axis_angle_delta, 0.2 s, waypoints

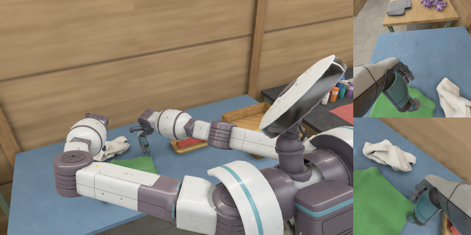R 900 228 855, -31 0 -95, 95 0 -31, 36, tips 21 30 153, 30 86 155, 6 86 154. L 861 494 956, 42 -33 -85, 30 -83 47, 61, tips 22 -17 153, 30 -98 155, 6 -98 154. Base. Camera -343 499 1898, 78 -29 -55, -38 -93 -4

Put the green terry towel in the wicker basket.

right position: 1.1 0.1 3.0; rotation: -0.02 -1.00 -0.10 6.3; gripper: 3.7; thumb: 0.0 0.0 0.0; index: 0.0 0.0 0.0; middle: 0.0 0.1 0.0
left position: -1.1 0.5 0.4; rotation: 0.56 -0.05 -0.83 21.9; gripper: 6.0; thumb: 0.0 0.1 0.0; middle: 0.0 0.1 0.1
base: 0.0 0.1 0.0
